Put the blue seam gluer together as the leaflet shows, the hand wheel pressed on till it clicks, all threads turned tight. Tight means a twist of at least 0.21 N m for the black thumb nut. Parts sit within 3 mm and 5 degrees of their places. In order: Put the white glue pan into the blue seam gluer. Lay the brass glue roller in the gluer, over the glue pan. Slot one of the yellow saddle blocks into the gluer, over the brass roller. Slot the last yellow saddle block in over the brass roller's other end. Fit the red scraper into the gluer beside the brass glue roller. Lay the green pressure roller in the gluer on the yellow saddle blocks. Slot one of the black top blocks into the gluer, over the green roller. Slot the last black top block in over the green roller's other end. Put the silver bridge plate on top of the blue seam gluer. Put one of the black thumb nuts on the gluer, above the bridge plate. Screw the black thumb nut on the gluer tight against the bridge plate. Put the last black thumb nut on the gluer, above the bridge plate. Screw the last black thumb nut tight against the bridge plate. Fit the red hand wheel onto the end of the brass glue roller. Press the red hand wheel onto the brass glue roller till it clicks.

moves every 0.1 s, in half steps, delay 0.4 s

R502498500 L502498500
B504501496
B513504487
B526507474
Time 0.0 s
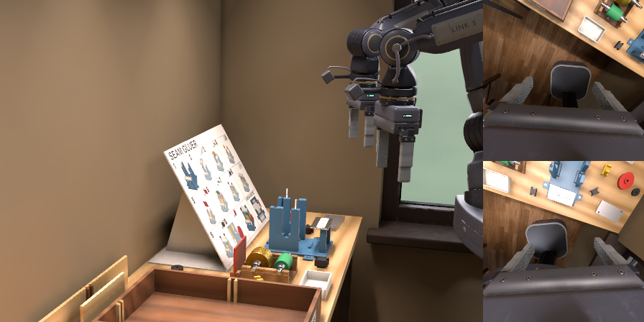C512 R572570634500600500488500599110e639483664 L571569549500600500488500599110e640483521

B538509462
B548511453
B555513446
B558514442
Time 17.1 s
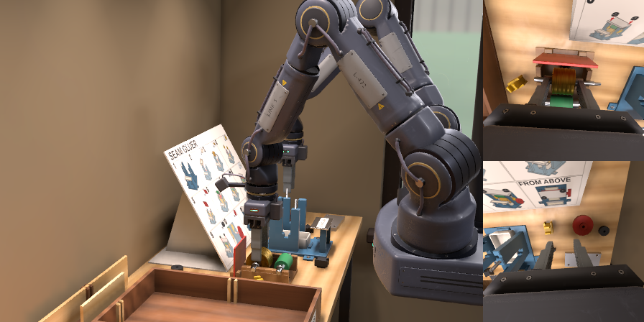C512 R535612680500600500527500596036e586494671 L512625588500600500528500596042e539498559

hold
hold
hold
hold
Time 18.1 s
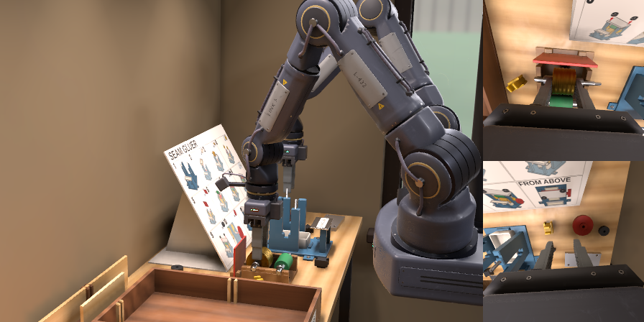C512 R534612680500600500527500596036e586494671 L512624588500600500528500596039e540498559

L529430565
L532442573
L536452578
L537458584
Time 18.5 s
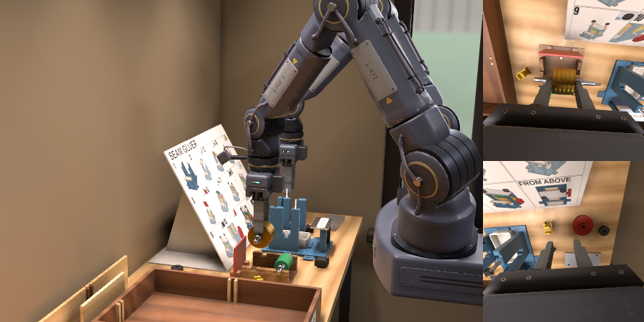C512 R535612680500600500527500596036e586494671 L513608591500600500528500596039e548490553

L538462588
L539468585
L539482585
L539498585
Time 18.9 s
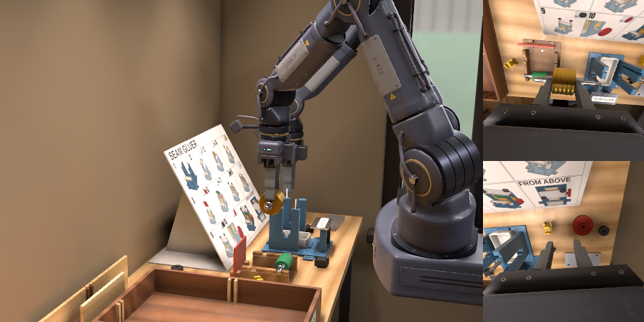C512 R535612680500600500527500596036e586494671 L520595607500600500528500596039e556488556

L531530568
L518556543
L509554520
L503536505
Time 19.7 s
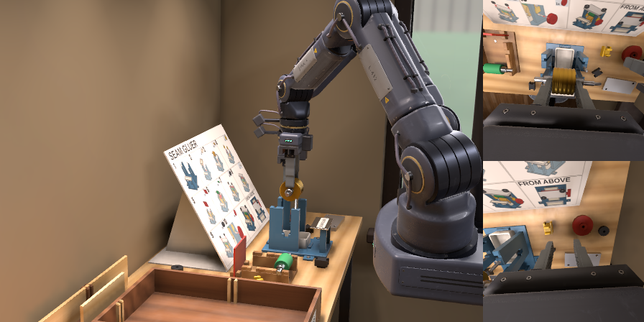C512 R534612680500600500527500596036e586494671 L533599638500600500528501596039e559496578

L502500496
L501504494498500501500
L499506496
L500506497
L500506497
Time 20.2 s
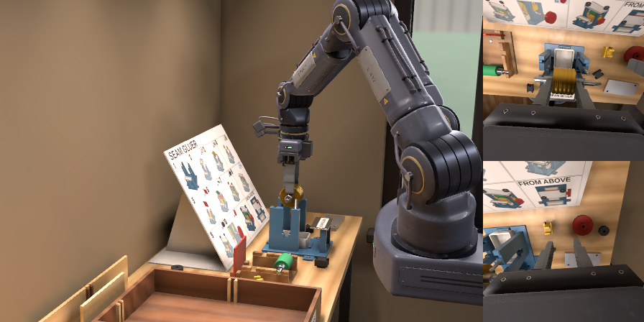C512 R535612680500600500527500596036e586494671 L533601638500600500528500596039e559497579

L502508496
L503514498
L502524499
L500542497
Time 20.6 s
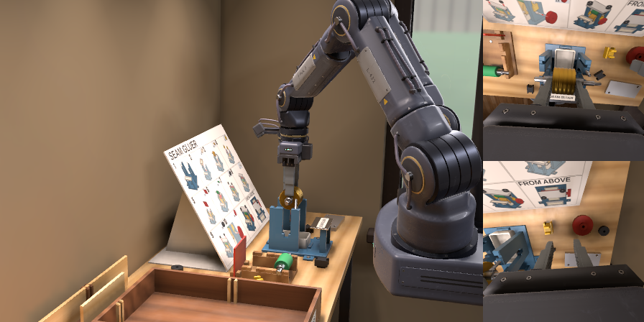C512 R535612680500600500527500596036e586494671 L532603637499600499528501596039e559498580

L500554497
L502546499
L503532498
L502520496
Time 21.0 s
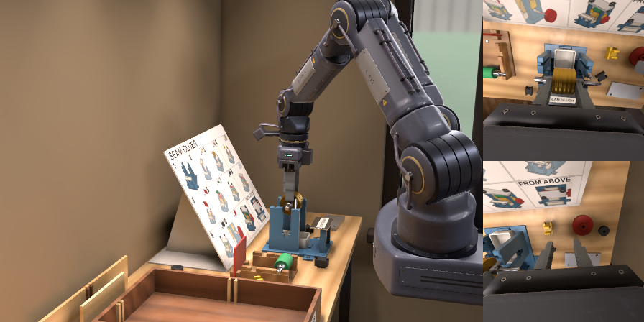C512 R535612680500600500527500596036e586494671 L533607637499600499528501596039e558499582

L500512497
L500508497
L500506497
L500506497
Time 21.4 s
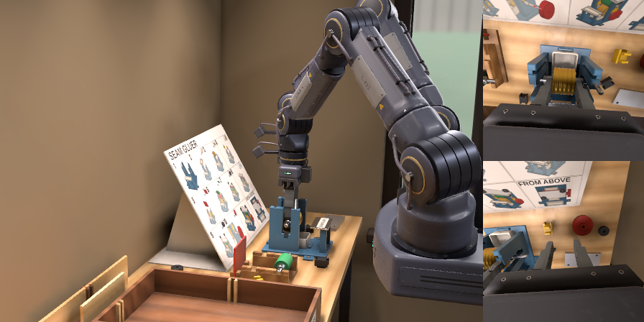C512 R535612680500600500527500596036e586494671 L533618637499600499528501596039e556504586

L502506499
L502508499
L500510497
hold
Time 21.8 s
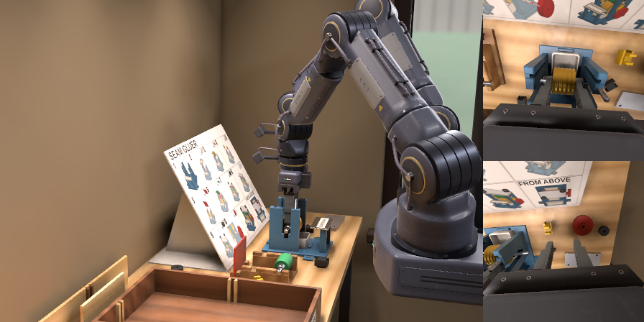C512 R535612680500600500527500596036e586494671 L533621637499600499528501596039e555506587

hold
hold
L502500499500500500510
L502500499500500500507
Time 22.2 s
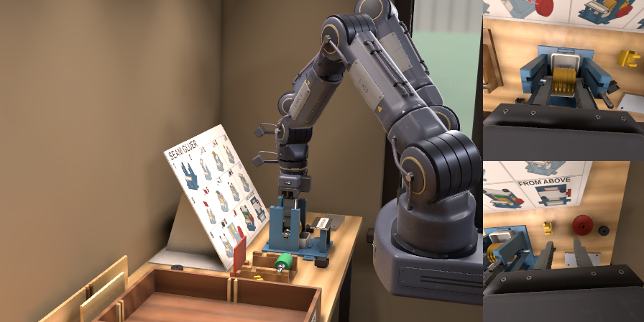C512 R535612680500600500527500596036e586494671 L533623637499600499528501596039e555507589

hold
hold
L502498496
hold
L500490497
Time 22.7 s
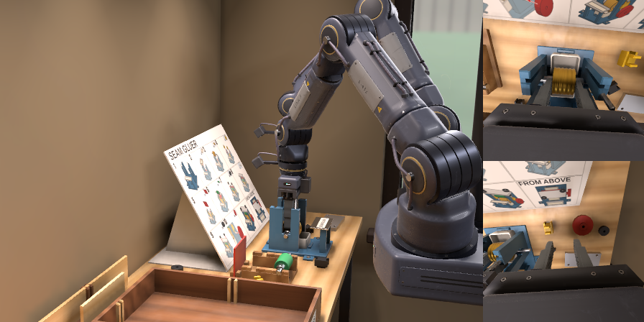C512 R535612680500600500527500596036e586494671 L532623637499600499528501596045e554507589

L502476499
L502452499
L502426499
R499502491 L500408497
R493508483 L502402496
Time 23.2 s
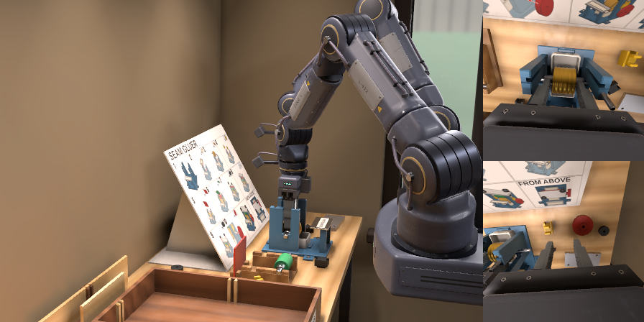C512 R535612680500600500527500596036e586494671 L533623637499600499528501596046e555507588

R486522470 L497406482500506500490
R479538456 L490422458500516500500
R480542458 L481454432499524498500
R488536476 L477490413499530498500
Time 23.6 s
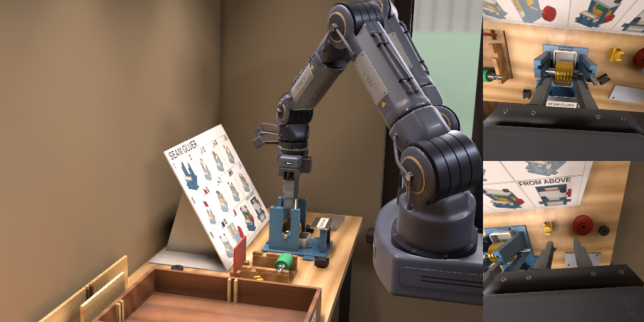C512 R534612679500600500527500596036e585495671 L532608637499600499528501596046e558500582

R497524492 L474514405500534500500
L476528407500534500500
L477536409500534500500
R502498499 L475538410500534500500
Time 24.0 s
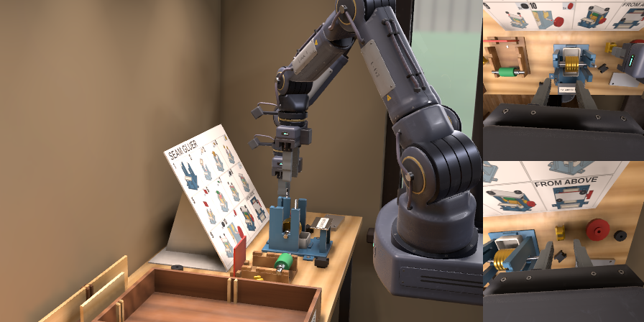C512 R530620672500600500527500596036e577498669 L530592629499600499538501592037e559491569

L475538410500532500500
L476540407498532501500
L475540410498532501500
L474542408500534500500
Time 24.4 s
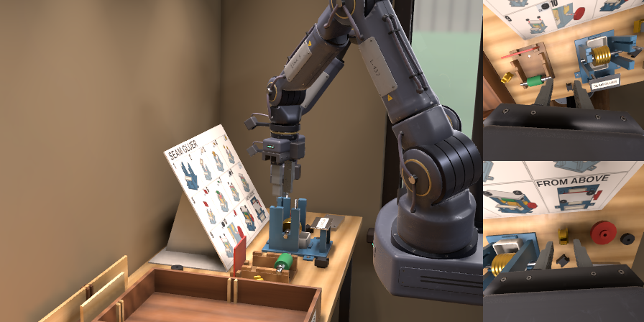C512 R530623671500600500527500596036e574500669 L524598609500600500561500579036e554488556

L474540408500534500500
L476540411500532500500
L479542415500530500500
L479546419498530501500
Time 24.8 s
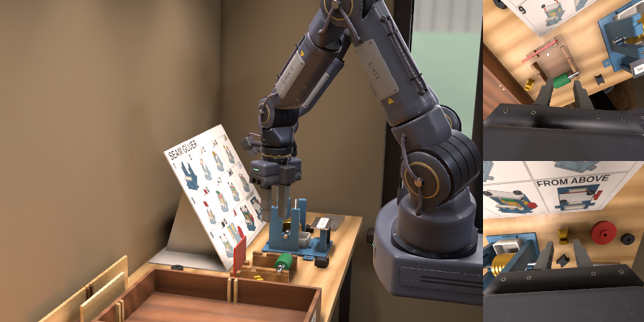C512 R530623671500600500527500596036e574500669 L519607589499600500579501562036e548489546

L484542440498524501500
L492534469500512500500
L499524488
hold
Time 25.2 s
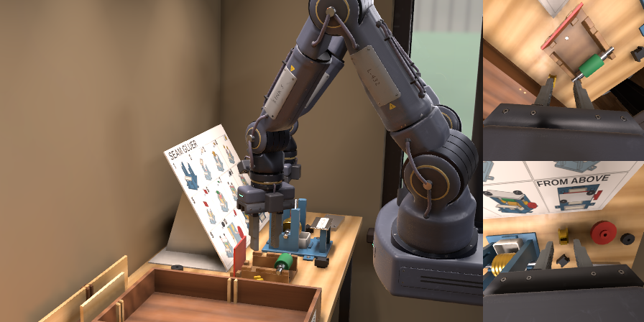C512 R530623671500600500527500596036e574500669 L513616570500600500592500540036e542492536

hold
hold
hold
hold
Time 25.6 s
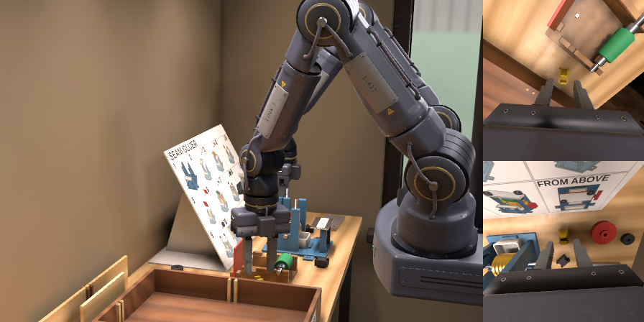C512 R530623671500600500527500596036e574500669 L511624561500600500596500529036e536496533

hold
L501500502
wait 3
R502508499
R500516500501498502500
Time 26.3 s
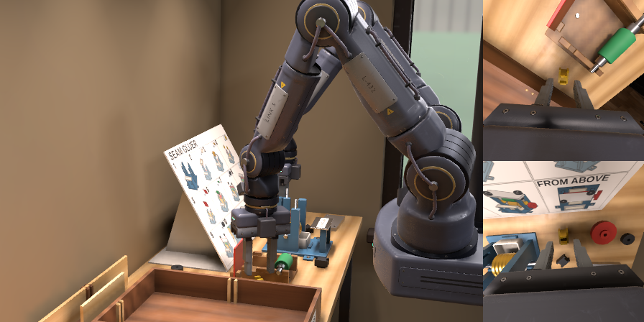C512 R530623671500600500527500596036e574500669 L511624561500600500596500530036e536496534

R500524500
R502528499
R500528500
R500528500
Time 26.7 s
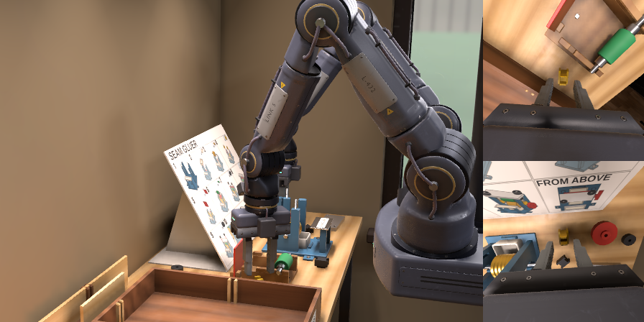C512 R530624671500600500527500596036e574500669 L511624561500600500596500530036e536496534

R503524500
R502520499
R502510499
hold
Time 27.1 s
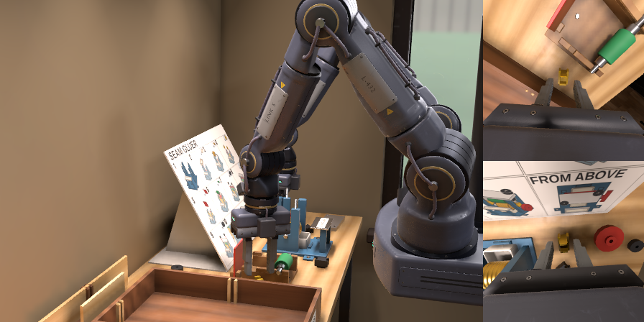C512 R529631671500600500526500597036e570504670 L511624562500600500595500530036e536496534

hold
R502498499500500500464
hold
R500500500
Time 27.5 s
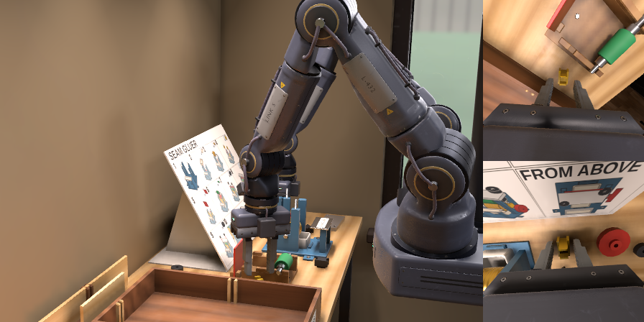C512 R530634671500600500526500597036e567506670 L511624561500600500595500530036e536496534

hold
hold
hold
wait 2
R502484499
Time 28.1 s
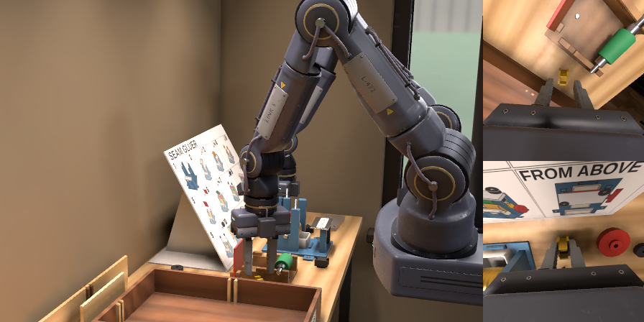C512 R529635671500600500526500597020e567507670 L511624561500600500595500530036e536496534

R502466499
R503440498
R504420495
R505406489
R506400484
R508406477
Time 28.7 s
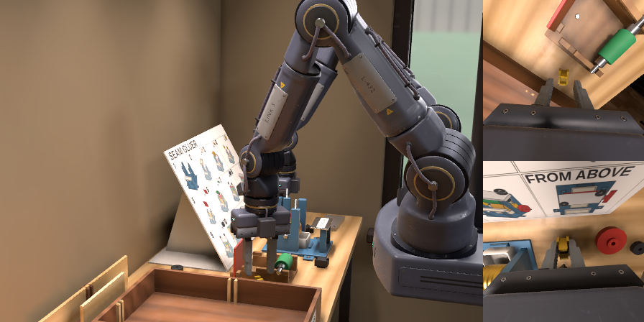C512 R529631671500600500526500597019e569504670 L511624562500600500596500530036e536496534

R511412463
R517428441500502500500
R521454426
R522492423
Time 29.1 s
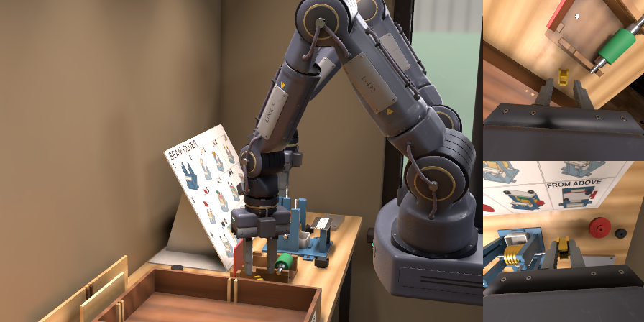C512 R530611669499600501526500597019e582494667 L511624561500600500595500530036e536496534

R519526433
R513538459
R507534485498502501500
R502518499
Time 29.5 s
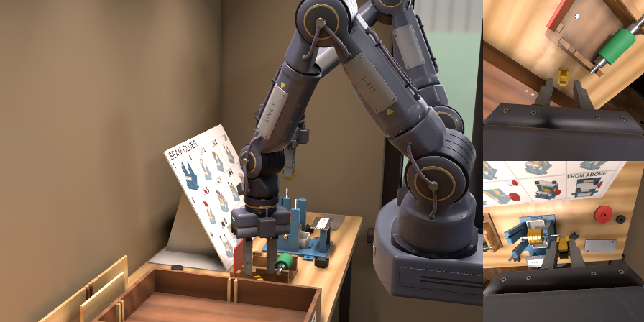C512 R533596658499600501527499596019e593487661 L511624561500600500595500530036e536497534

R501504502500500500500
hold
R502498499
L502502499
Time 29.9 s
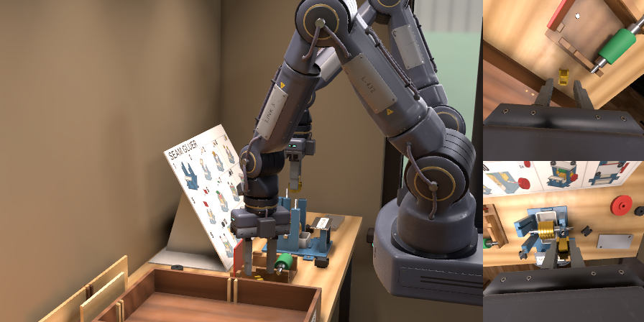C512 R536603648499600500527500596019e589487659 L510624561500600500596500530036e536497534

R502502499 L500510500
R502506499 L500522500
R502508499 L502532499
R500508500 L502534499
